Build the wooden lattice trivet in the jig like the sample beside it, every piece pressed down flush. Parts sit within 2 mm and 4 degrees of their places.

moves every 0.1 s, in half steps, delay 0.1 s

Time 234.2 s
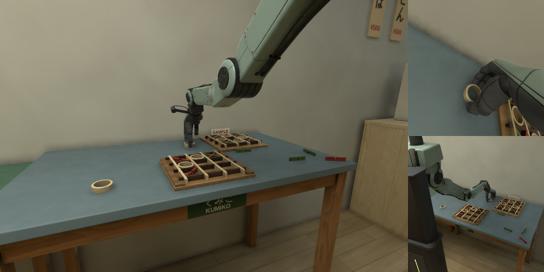C513 R484564499500600500485500599050t520520649i531590650m508590650r487549579e525492391

Rt500502500i500499500m500499500
Rt500506499m500498499r500500498
Rr500500496
Rt500507499i500498499m500497499
Ri500497499m500496499r500500496
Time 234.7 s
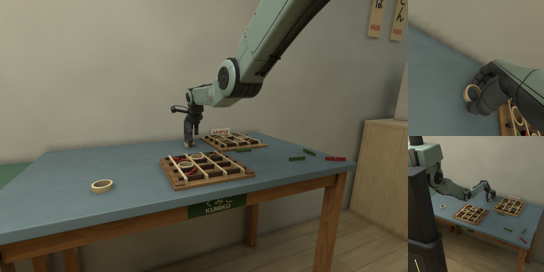C513 R484564499500600500485500599049t519521649i531589650m508589650r487549577e525492391

R500494500r500500497
R500484500r500501497
R502470496
R504458489
R511456476
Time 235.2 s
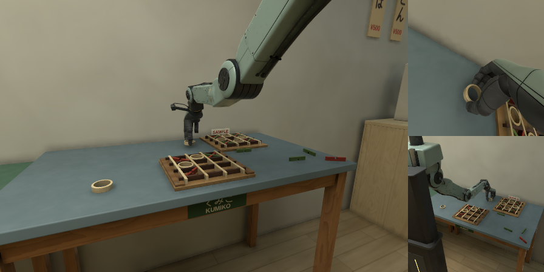C513 R484560498500600500485500599048t519522649i531588650m508589650r487549572e525494390

R516462459
R523468448500500503500
R527478437
R532488428500500503500t501505499r500501499
R534494418
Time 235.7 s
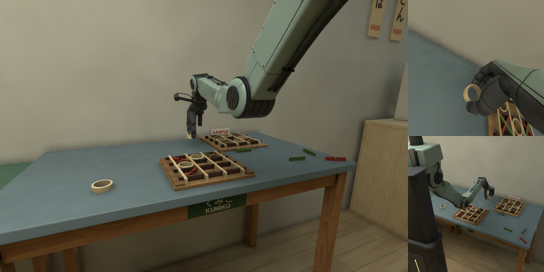C513 R489550487498600501485498599048t519521649i531588650m508589650r487550572e530506378

R539498407500498503500
R542502399500498503500
R546504394498500504500
R547502393498500504500
R547502393500500503500
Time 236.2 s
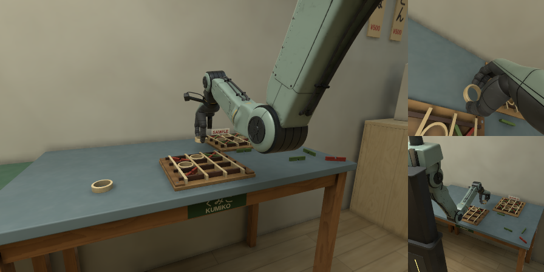C513 R500549462495600503484496599048t520521648i531588650m508589650r487551571e540521355

R547504393500500503500
R544508398498500504500
R540512409
R529518433498500501500
R517524458
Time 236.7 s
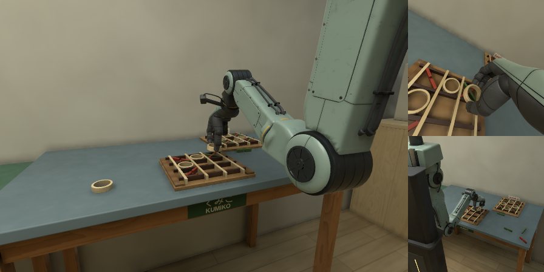C513 R513550434491600504485495599048t520521648i531588650m508589650r487551571e551528327

R509524480498500501500
R502518493
hold
R500502500
hold
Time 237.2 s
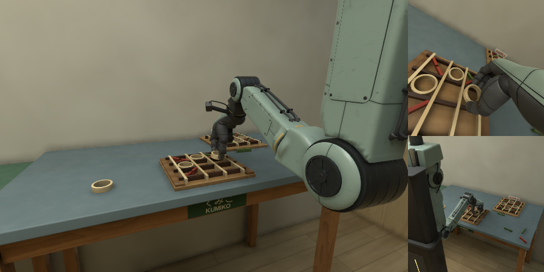C513 R515554428491599504485495599048t520521648i531588650m508589650r487551571e553528320

hold
R500504500500500497500
R500510500501500494500
R500510500
R500508500
R504506499
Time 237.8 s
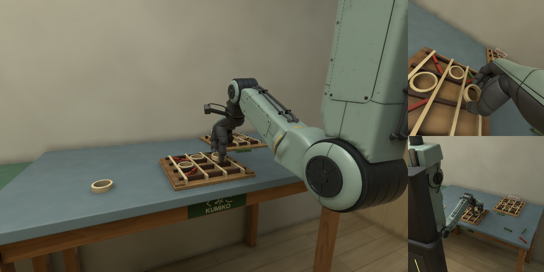C513 R515556428493600504485495599048t520521648i531588650m508589650r487551571e554528319

R507504497
R503502497498500494500
R497502500497500490500
R494502502497500490500
R495502504495500491500
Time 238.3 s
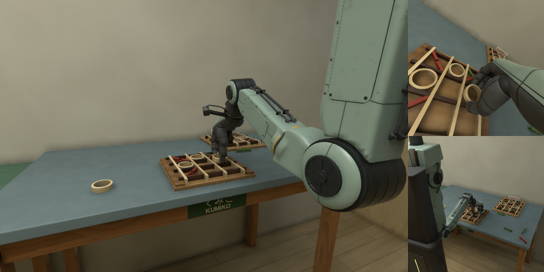C513 R516557428498600502485497599048t520521648i531588650m508589650r487551571e553528320

hold
hold
hold
R500500500t500504500m500498500
R500502500t500501500i500499500m500499500
Rt500499500i500501500m500501500
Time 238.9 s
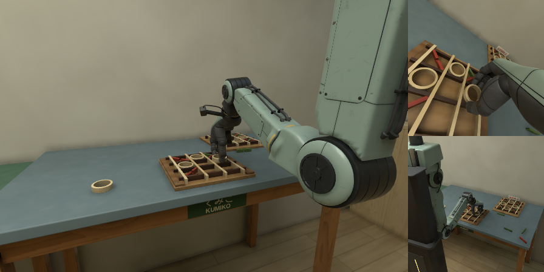C513 R516558428501600501484499599049t520521648i531588650m508589650r487551571e552528322

R500498500
Rt500499500i500502500
Rm500501500
R500498500t500497500i500503500m500503500
Rt500497500i500503500m500504500
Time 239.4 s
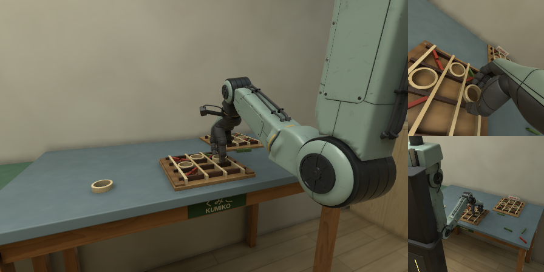C513 R516557428501600501484499599052t520519648i531590650m508591650r487551571e552528322

Rt500498500i500504500m500504500r500499503
Rr500498506
R498500501r500499506
R498496507r500499505
R498494514498500501500
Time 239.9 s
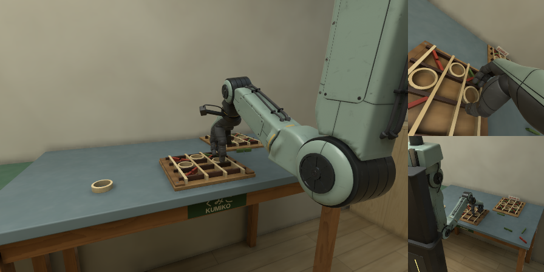C513 R515557428501600501484499599059t520517648i531594650m508595650r487549577e552528322

R498496517
R497502518
R499508511r500500501
R500510503
R500508500
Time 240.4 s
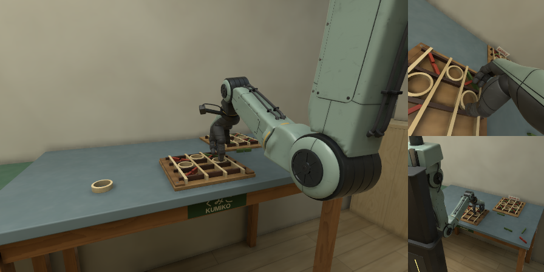C513 R515557432500600500484500599059t520517648i531594650m508595650r487548580e551528326

hold
hold
R499496498t500504500i500497500m500497500
R502486499t500507500i500493500m500493500
R507470499t500510500i500490500m500490500
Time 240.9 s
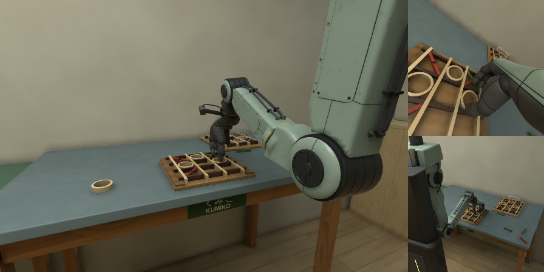C513 R515557432500600500485500599056t520518648i531593650m508593650r487548580e551528326

R517460502t500511500i500489500m500489500
R542462505500504500500t500510500i500489500m500489500
R570470508500506500500t500509500i500496500m500495500
R597482509500506500500t499502500i500496500m500495500
R614492511500508500500t499503500i500497500
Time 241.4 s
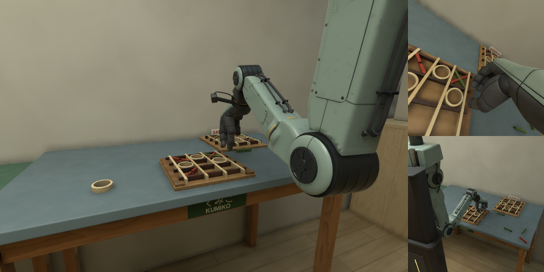C513 R527548433500600501487499599027t520533649i531579650m508579650r487548580e551528328

R620498512499510498500t499500500i499500500m500499500
R618500513499508498500t500505499i499499500m500498499r500500497
R618500513499508498500t500502500i500499500m500499500r499500500
R620500512499510498500t500502500i500499500m500499500
R620500512502510499500t500503500i500498500m500498500r500501498
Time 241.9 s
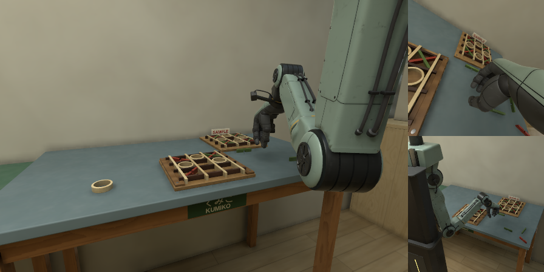C513 R559547437499600500495500600021t519536648i531577650m508576649r486548579e555528330

R620500512502508499500t501500500i500501500m501500500r501500500
R620500512500508497500t500499500i500500501m500501500
R620500512499510498500i500500501
R618500513499510498500i500499500
R619500514500508497500
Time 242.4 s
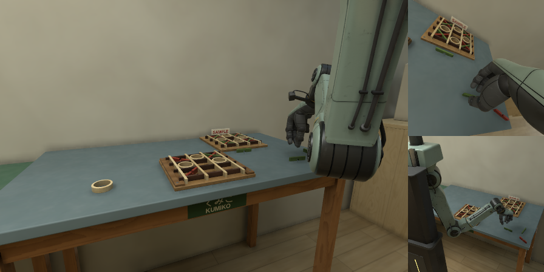C513 R593548441499600500504500600021t520536648i531576651m508576650r487548579e563526339

R621500513500508497500
R620504512500510497500
R611516511502510499500
R600528509502508499500
R576536508500506497500
